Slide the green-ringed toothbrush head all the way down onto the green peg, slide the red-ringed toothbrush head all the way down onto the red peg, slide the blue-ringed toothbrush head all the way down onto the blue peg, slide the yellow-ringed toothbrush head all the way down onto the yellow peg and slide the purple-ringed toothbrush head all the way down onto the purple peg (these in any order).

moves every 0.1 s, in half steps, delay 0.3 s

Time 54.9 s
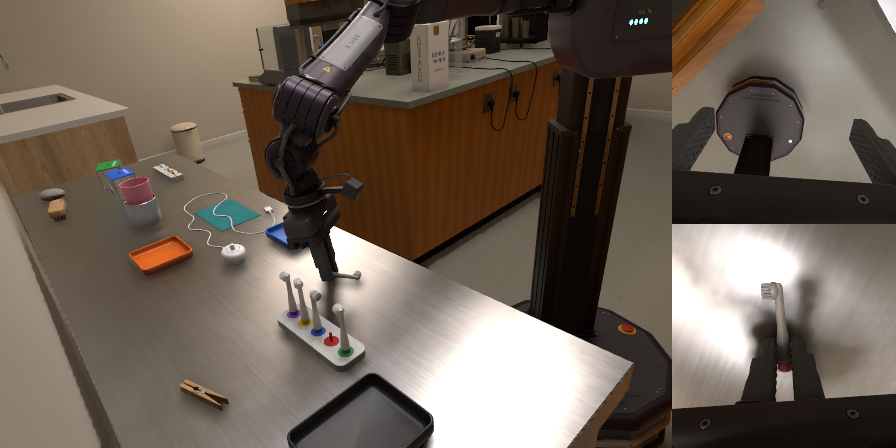C526 R488604407515599494464500407015e526505463 L615534381500600500401500511110e678463424

R503490503505500512500
R505490504514500533500
R503492505521500555500
R502492504524500565500
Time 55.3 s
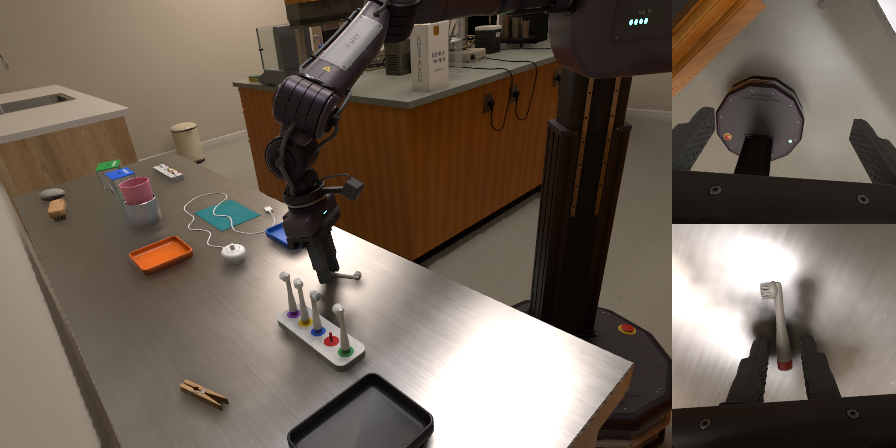C526 R487604407514599495464500407026e526505463 L615534381500600500401500511110e678463424

R500492503525500566500e517510459
R500494500525500566500e531524432
R502496501525500563500
R502498501518500550500
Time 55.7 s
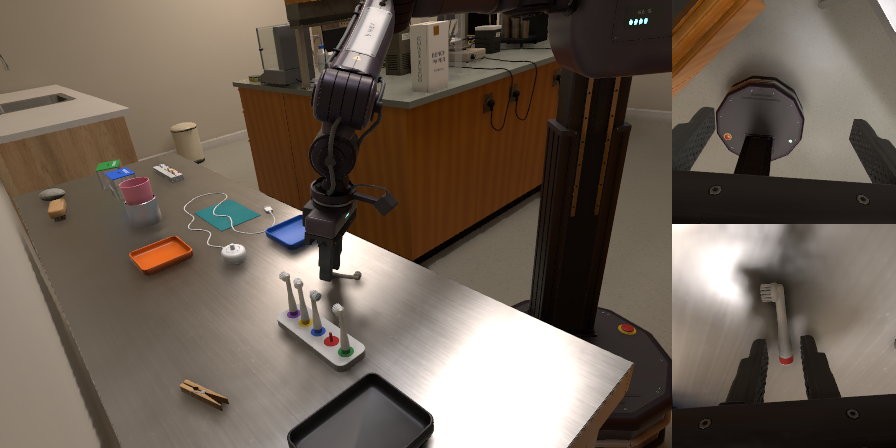C526 R487602408479597508464500407026e526501464 L615534381500600500401500511110e678463424

R503502503512500532500
R503504505507500516500
R502504504502500507474
hold
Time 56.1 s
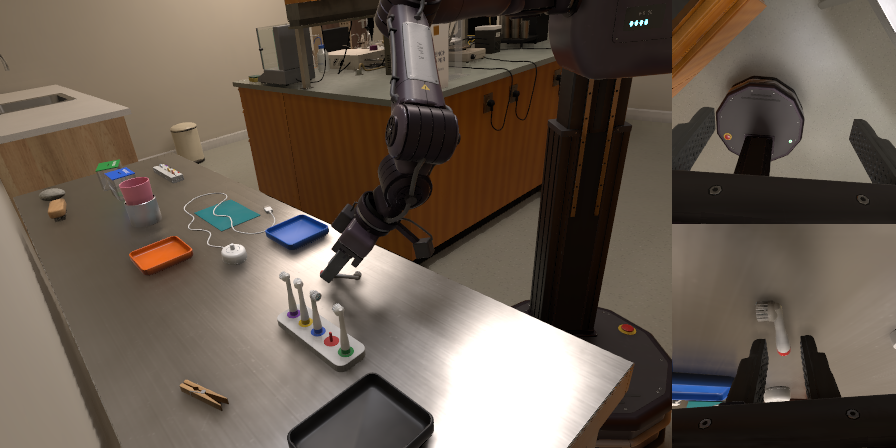C526 R487602407439576523464500407026e533506451 L615534381500600500401500511110e678464424

hold
hold
hold
hold
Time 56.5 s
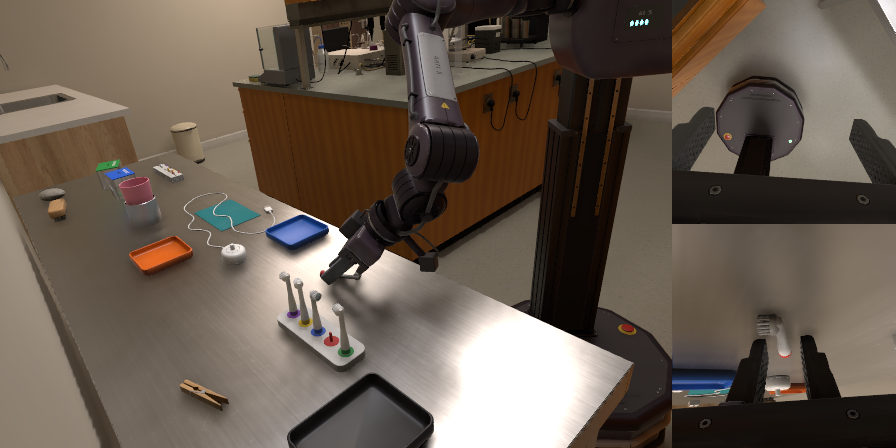C526 R487603407434570526464500407026e536508447 L615533381500600500401500511110e678463424

hold
hold
R503490503
R503480500498500499500
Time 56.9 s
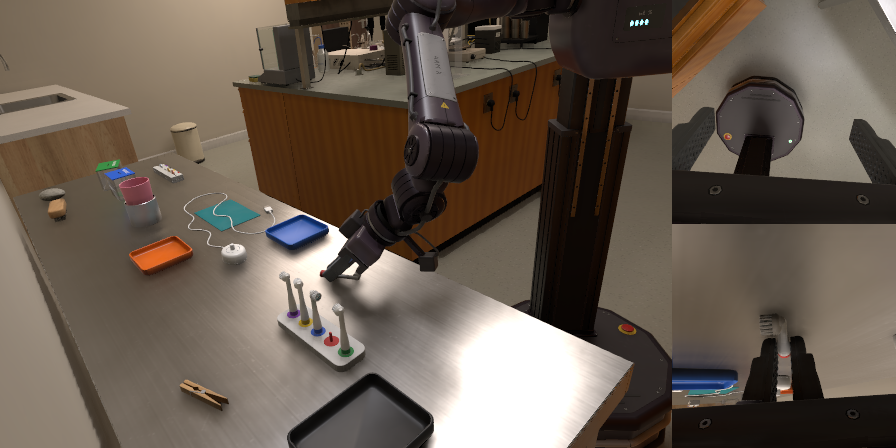C526 R487603407434570526464500407010e536508447 L615534381500600500401500511110e678464424

R504466495486508501500
R508458488472516505500
R511460475453528509500
R514472462434538510500
R515480458425544507500
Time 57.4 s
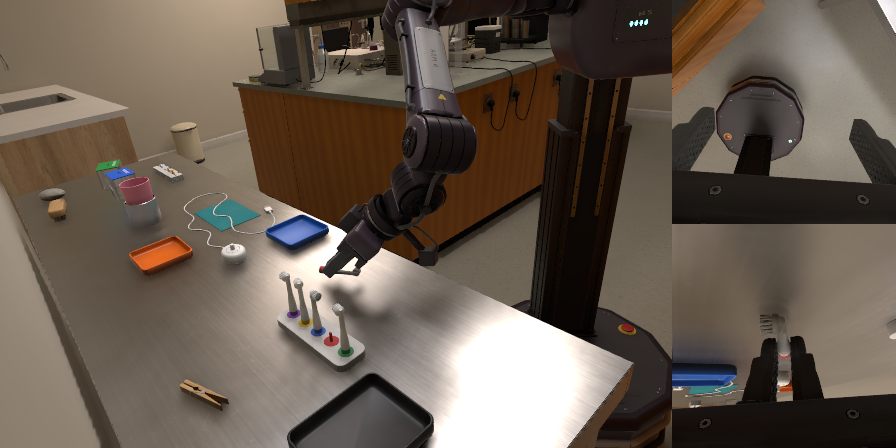C526 R487599407434571524462496408010e534506449 L615534381500600500401500511110e678464424

R514484456425546505500e488498524
R514486456425546499500e486496522
R514490456424546496500
R514490456426546492500
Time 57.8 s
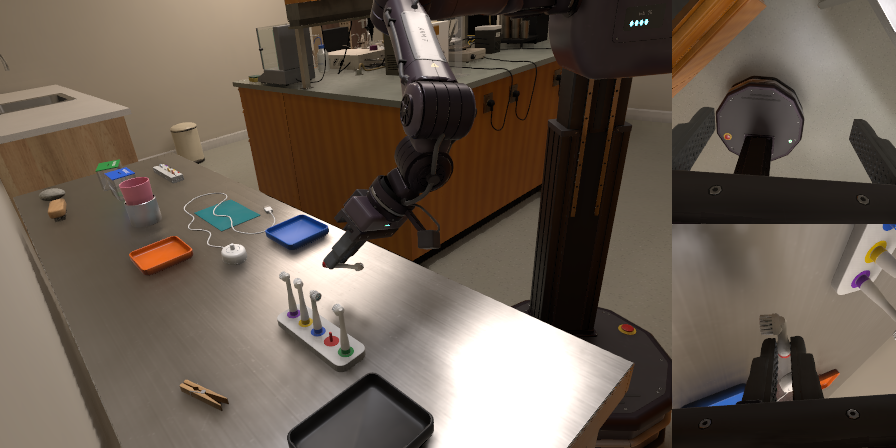C526 R490593399434575508441456432010e529503456 L615534381500600500401500511110e678463424

R512490455425544486500
R512492455426544482500
R510492454427544477500
R510494451428544473500
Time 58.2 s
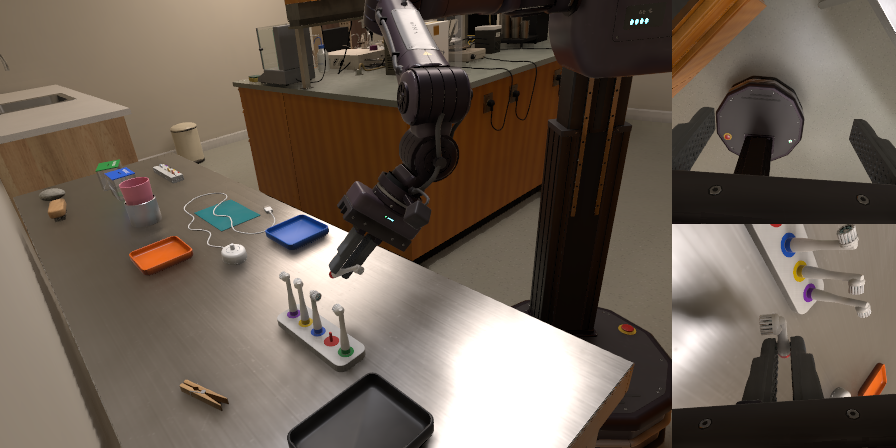C526 R492591388435576489425434490010e526503463 L615534381500600500401500511110e678463424

R507496451431544470500
R502498449437540470500e500508500
R493502449445534472500
R485504459466518481500
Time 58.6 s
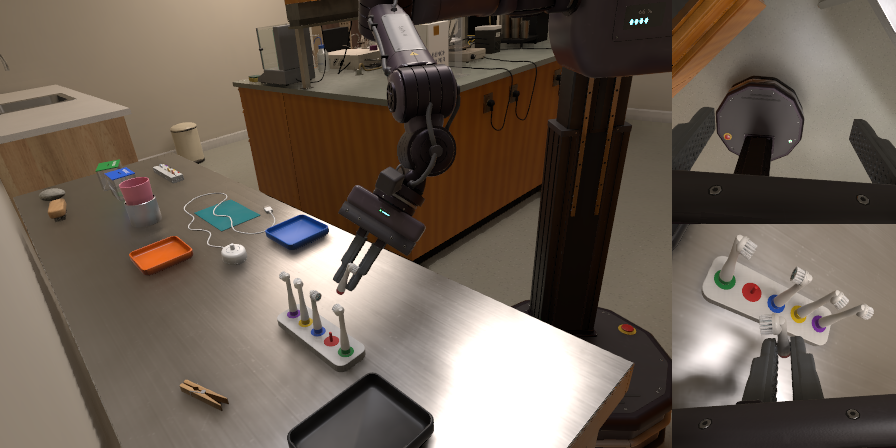C526 R494590378440574468423459548010e524506469 L615534381500600500401500511110e678463424

R480510475
R483506486498500499500
R491504492
R497500497
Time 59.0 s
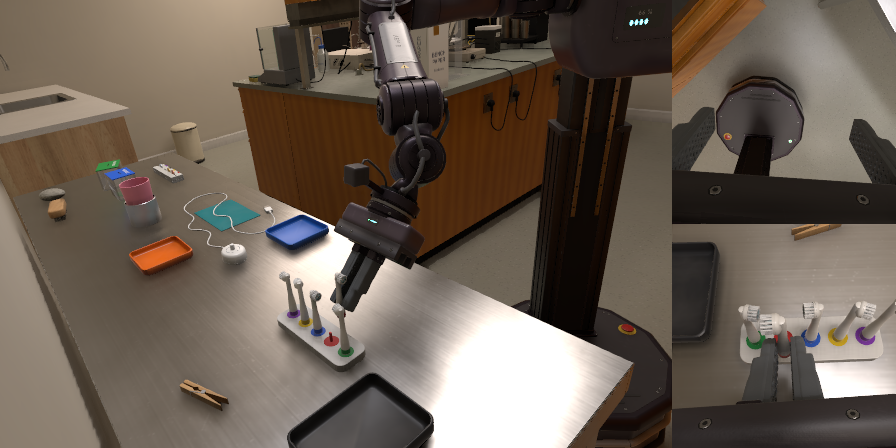C526 R492591367445570454434497575010e524508469 L615534381500600500401500511110e678463424

hold
R503496503
hold
hold
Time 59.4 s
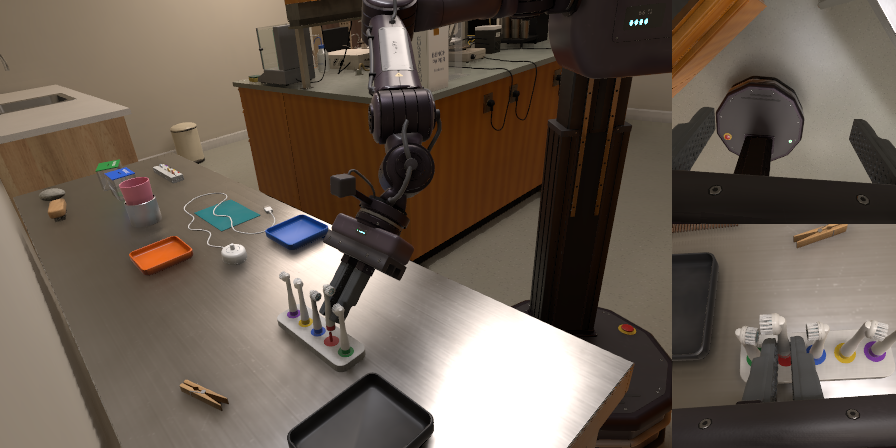C526 R489592364446570454434498575010e525509466 L615534381500600500401500511110e678463424

hold
R502498501
R500498500
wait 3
R502500504
